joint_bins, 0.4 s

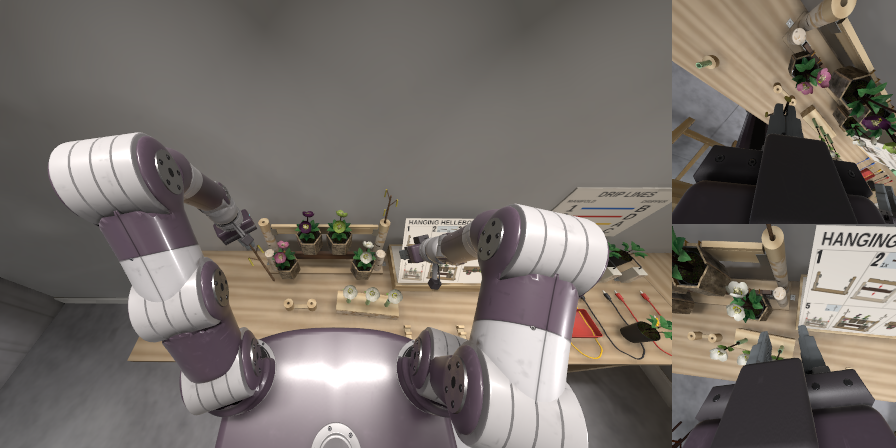R joints 19 -17 66 105 87 16 -117, 399 -241 1171, 48 12 -87, 25 -97 0, 40. L joints 17 26 -7 126 9 31 9, 406 276 1215, 9 -6 -99, 55 -83 10, 5. Torso joints 937. Base. Head 0 52. Camera 16 1 1807, 62 0 -78, 0 -100 0

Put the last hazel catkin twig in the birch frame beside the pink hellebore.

137 125 136 138 175 133 73 109 115 134 113 93 85 138 177 0 128 128 128 128 128 128
